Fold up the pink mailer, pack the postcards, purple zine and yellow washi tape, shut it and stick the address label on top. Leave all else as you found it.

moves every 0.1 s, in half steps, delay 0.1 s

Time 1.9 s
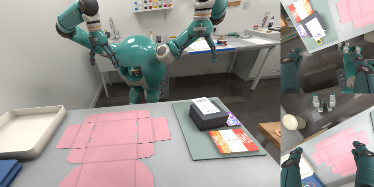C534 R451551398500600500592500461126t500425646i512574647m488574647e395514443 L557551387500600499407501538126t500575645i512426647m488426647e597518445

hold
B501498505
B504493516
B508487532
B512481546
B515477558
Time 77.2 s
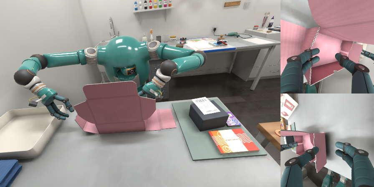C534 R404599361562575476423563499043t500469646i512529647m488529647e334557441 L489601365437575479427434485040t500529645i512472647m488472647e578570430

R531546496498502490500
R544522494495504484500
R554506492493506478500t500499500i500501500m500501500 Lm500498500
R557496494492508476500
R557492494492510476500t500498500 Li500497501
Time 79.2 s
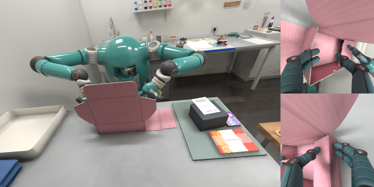C534 R442607357530577444406535498035t500474644i512524646m488527646e356554418 L489601365437575479427434485040t500529645i512473646m488473646e578570430

R504536497491504529500m500495499 Li500496501
R501532498491502525500t500504500i500497500m500493499
R496528498492502523500t500505499i500496499m500493499e533500481
R495524497494502524500t500506499i500495499m500493499 Li500496501
R495522497494502524500t500506499i500494499m500492499
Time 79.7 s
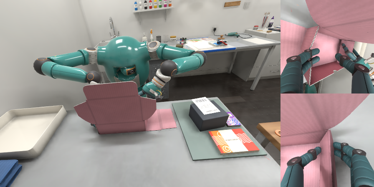C534 R442613357511577437401512498028t500477644i512522645m488523646e365554412 L489601365437575479427434485040t500529645i512472647m488473646e578570430

R488518498493502521500t500506499i500494499m500493499
R481518497493502517500t500507499i500493499m500493499 Lm500497500
R483516498496502512500t500508498i500494499m500494499
Rt500510497i500495499m500495499
Rt500511497i500495499m500495499 Lm500497501
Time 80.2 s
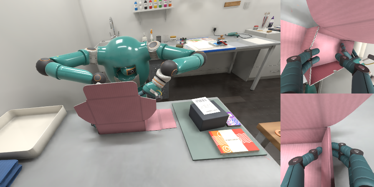C534 R441615357502574432400501498019t500480644i512516645m488516645e368554410 L489601365437574479427434485040t500529645i512472647m488472646e578570430

Rt500512497i500494499m500495499
Ri500494499m500494499
Rt500513496i500493498m500493498
Rt500514495i500491498m500492498
Rt500515494i500491497m500491497
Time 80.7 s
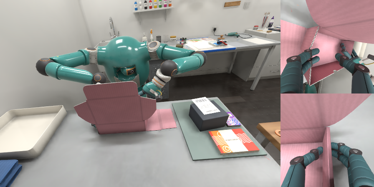C534 R441615357501574432400501499014t500483644i512514645m488514645e368554410 L489601365437575479427434485040t500529645i512472647m488472647e578570430

Rt500515494i500490497m500491497
Rt500516493i500490496m500490497 Li500497500
Rt500517493i500489496
Rt500518493i500489496m500489497 Lm500498501
hold
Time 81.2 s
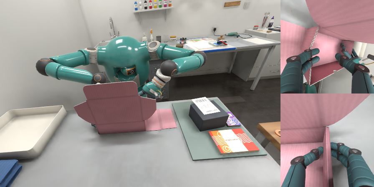C534 R440615357501574432400500499012t500484644i512513644m488513645e368554410 L489601365437575479427434485040t500529645i512472647m488472647e578570430

Rt500519491i500487495m500488495
R495508497499500502500t500520491i500486495m500487495
R496512498488500501500
R499514497480500499500 Lm500497500
R499520497480500499500
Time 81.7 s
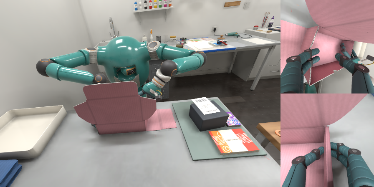C534 R440615356501569428400500498009t500486644i512512645m488512645e368555410 L489601365437575479427434485040t500529645i512472647m488473647e578570430

R498526499482500500500
R498528499484498501500t500514492m500485494
hold
hold
R498534499t500510494i500488495m500487495
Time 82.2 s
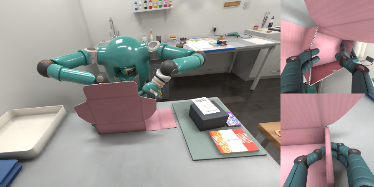C534 R441615356501567426400500499004t500492642i512513645m488512645e368557410 L489601366437575479427434485040t500529645i512472647m488472647e578570430

R498542499t500506497i500491497m500490497 Li500498501
Rt500504498i500493498m500492498
Rt500502499i500494498m500494499 Lm500498500
Rt500500499i500495499m500495499
Rt500499500i500496499m500495499
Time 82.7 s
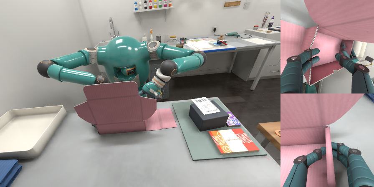C534 R441615356501566425400500499006t500491642i512514645m488514645e368557409 L489601366437575479427434485040t500529645i512472647m488472647e578570430

R496540500m500495499
Rt500499501i500496499m500496499
Rt500499501 Li500497500
Rm500495499 L497506496
R496532500488498501500t500502499i500494498m500493498 L485504494
R496526500490500502500 L471502496
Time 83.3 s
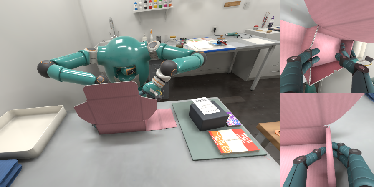C534 R441616356501566425400501499008t500489643i512515646m488515646e368557409 L488601366437575479427434485040t500529645i512472647m488472647e577570429

R496522500i500493498 L473500495
Rt500503499i500492498m500492498 Lm500501500
L496502498
R496522500491498500500 Li500499500m500502500
hold
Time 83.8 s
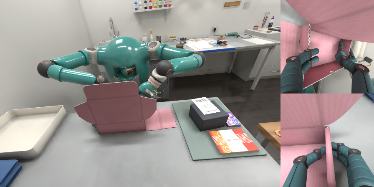C534 R441615356501566425400500499006t500490643i512513646m488513646e368557409 L484601366437574479427433485041t500529645i512471647m488471647e575570427

hold
R501502498500500500500 L501502498500500500500
hold
Rt500505498i500493498m500492497 Li500499500
Rm500493498
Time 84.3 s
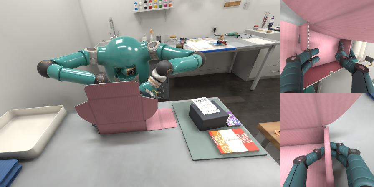C534 R441615356501568426400500500006t500489643i512512646m488512646e369557409 L484601365437575479427434485040t500529645i512472646m488472647e575570427

Rt500506498 Li500500501
R496502500 L498492499
R494502499496498500500 L494466499
R488504498493498501500 L504448502i500501500
R474504498 L542462506
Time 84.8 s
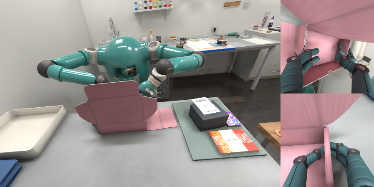C534 R441615356502566425400500498005t500489643i512512646m488511646e368557410 L484596365437574479427433485040t500529645i512471647m488472647e575568427

R461506497t500507497 L579488508i500501499
R456506497 L599506509502502501500
R459504497t500505498i500495498m500497499 L599516509504506497500
R473496499t500501500i500499500m500499500 L592532505505514491500
R489488503t500499500i500501500m500501500 L584550503507522488500
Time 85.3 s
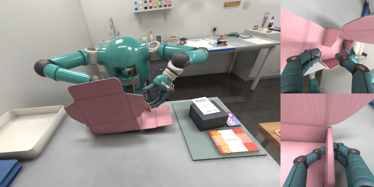C534 R432615356501565424400500499006t500489644i512513646m488510646e360557414 L506595368437576482425435486039t500529645i512473646m488473647e585567438

R495478504t500497500i500502500m500502500 L576568501509528482500
R497464510t500496500i500504500m500503499 L560568502510530481500
R499444520t500494500i500506500m500506499e492464511 L529540501507518488500
R501430523501504498500t500485501i500513500m500515500e496452512 L509512500
R508434524507510495500t500487501
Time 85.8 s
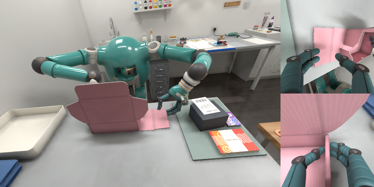C534 R431607359501564423400500498014t500484644i512516646m488514646e358552416 L521609368445583499417445498040t500529645i512473646m488473647e584570436

R513452518514518491500
R522466509517528484500
R529484506522538480500
R534494504527544478500i500501500
R537498503528546476500
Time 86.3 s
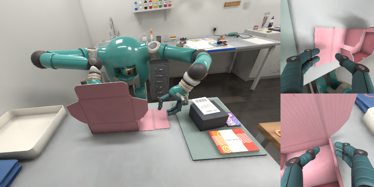C534 R436595363495574433403511520039t500472645i512527646m488528646e365545414 L522609368446584499416446498040t500529645i512473646m488473647e584570436

R535500502529546475500
R533500502529546475500
R533500502529546475500e541500486
R535500502527546474500 Le500496500
R533498502526546475500
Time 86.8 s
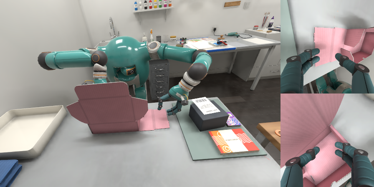C534 R446595365491591460425520563039t500472645i512528646m488528646e378545408 L522609368446584499416446498040t500529645i512473646m488473647e584570436

R533498502528546476500
R533502502529546475500
R533502502527546474500
R530500502527546474500
R530504502526544475500
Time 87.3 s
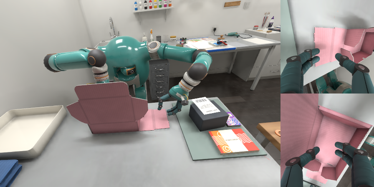C534 R455595366503599488465512593039t500472645i512528646m488528646e386548405 L522609368446584499416446498040t500529645i512473646m488473647e584570436

R526514502525538479500
R521528502520530483500
R512548502512518490500
R505562503505508496500
R502572501
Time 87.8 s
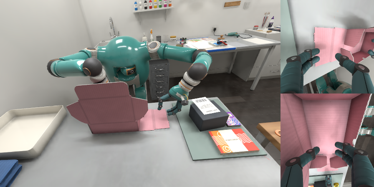C534 R462603367520598505497495600039t500472645i512528646m488528646e387557403 L522609368446584499416446498040t500529645i512473646m488473647e584570436

R498572499
R498560499
R500544500
R501532503
R501532503
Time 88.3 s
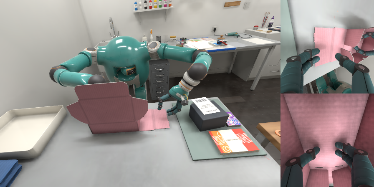C534 R462617366521598504498496600039t500472645i512528646m488528646e386564403 L522609368446584499416446498040t500529645i512473646m488473647e584570436

R499534502t500498501
Rt500501501i500499501m500498500
Rt500504500i500496501m500495499
R501532503504500500500t500506500i500495501m500494499
Ri500495500 L501508498500502500500
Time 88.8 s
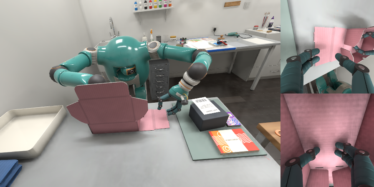C534 R462617366521598503498497600037t500472644i512528645m488525646e386564403 L522609369446584499416446498040t500529645i512473646m488473647e584570436

Rt500505500m500498500 L503530499
Rt500503500i500496500m500501500 L505546498500502500500
R500532504t500502501i500496501 L504538497
Rt500501501i500497501m500503501 L501522498
hold
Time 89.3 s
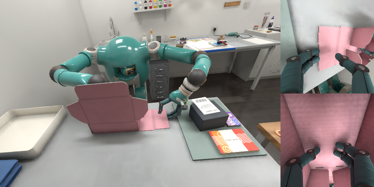C534 R462617366521598503499497600036t500473644i512529645m488524646e386564403 L522616369446584500416446500039t500529645i512473646m488473647e584573437

Rt500500501
Ri500498501
Rm500501500 Lm500498500
Li500499501
Rt500500501 L501506498i500498501
L502508496
Lm500497501
Li500497501
Li500496501m500496501
hold
L497508496i500495501
L490506497m500495501
L483506498i500495501
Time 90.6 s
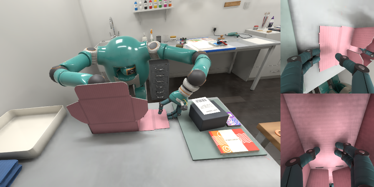C534 R462617366521598503499497600037t500473644i512528645m488526647e385564403 L522616369446584500416446499039t500529645i512473646m488473646e584573437

L479506498
L478504500t500496500i500499500
L480496499t500497500i500504500m500503500
L483488498t500493499i500509499m500509499
L483480498
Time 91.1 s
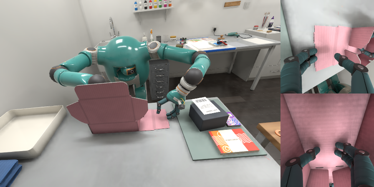C534 R462617366521598503499497600037t500473644i512528645m488526647e385564403 L519614369447585500415447499043t500526645i512465647m488465647e583572436

L480472499t500498499i500510498m500510498
L474468498m500510499
L467466498
L458466498
L449472498i500511499
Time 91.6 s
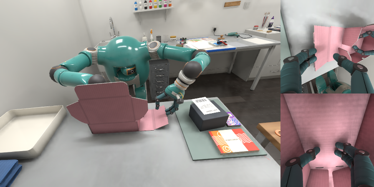C534 R462617366521598503499497600037t500473644i512528645m488526647e385564403 L516605369448585499415448499042t500524644i512465647m488465647e582569434

L442480499m500511499
L437492499t500499500i500511499m500511499
L438506497t500497500i500507500m500507500e480504478
L447512497501500503500t500494499i500504500m500503500e482502482
L458516498500500496500t500493499i500503501m500502501
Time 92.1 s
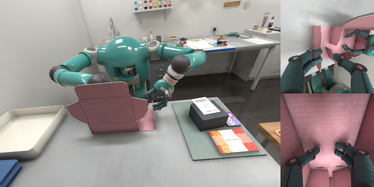C534 R462617366521598503499497600038t500472644i512528645m488526647e385564403 L503600369447585499415447500024t500521644i512481644m488481644e576567428

L470520500501500485500
L491522504502500470500t500493498i500504500m500503500
L506524505502500462500t500493498i500504500m500504500
L510520503502500470500t500494498
L508512497500500482500t500501501i500499501m500500501
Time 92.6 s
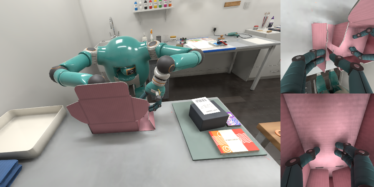C534 R462617366521598503499497600038t500473644i512528645m488526647e385564403 L501605371469595500405469499008t500512642i512487644m488486644e570564423

L508510497499500488500t500504502i500497502m500497502
L506510497500500491500t500502502i500499501m500499501
L506508497501500494500i500500501
L506508497501500494500m500501500
L506510497500500491500t500499500i500501500m500501500
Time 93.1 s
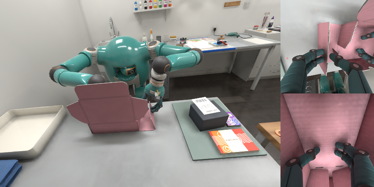C534 R462617366521598503499497600038t500473644i512528645m488526647e385564403 L503607371476597500403476499011t500514644i512485645m488485645e569563422

L504510497500500491500t500499500i500502500m500502500
L505510498501500494500
L506510497501500494500t500499500
L506510497499500493500t500499500
L502506496500500491500t500498500i500502500m500502500
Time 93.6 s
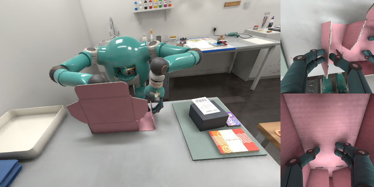C534 R462617366521598503499497600038t500473644i512528645m488526647e385564403 L505609370484599499401484499008t500512644i512487645m488487645e568563421

L494494499498500487500t500497499i500503499m500503499
L483482498492500485500t500496499i500504499m500504499
L479474498490500485500t500496499i500505499m500504499
L478474500490500485500t500496499i500505499m500505499
L473472499490500485500t500496499i500505499m500505499
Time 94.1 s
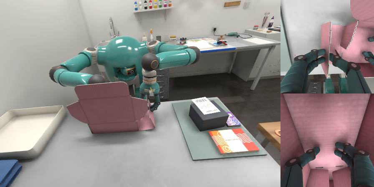C534 R462617366521598503499497600037t500473644i512528645m488526647e385564403 L502605371496600493400496500003t500509643i512489645m488488645e564560419

L467468498487498486500t500495498i500506498m500506498
L462466500486498488500t500494498i500507498m500507498
L457468500485498490500m500508497
L455478499486498493500t500499500i500503499m500504499
L461486497488500496500t500498500i500503500m500503500
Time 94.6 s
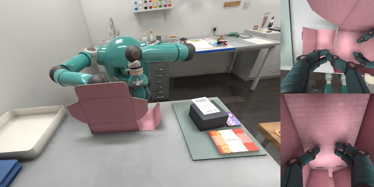C534 R462617366521598503499497600037t500473644i512528645m488526647e385564403 L491595371508597479400508498000t500504642i512494644m488494644e553553413

L480494496492500498500t500503504i500500503m500499503
Lt500502504
Lt500501503i500502502m500501502
R501502498500500500500 Lt500499500i500501500m500501500
Lt500494497i500506497m500506498
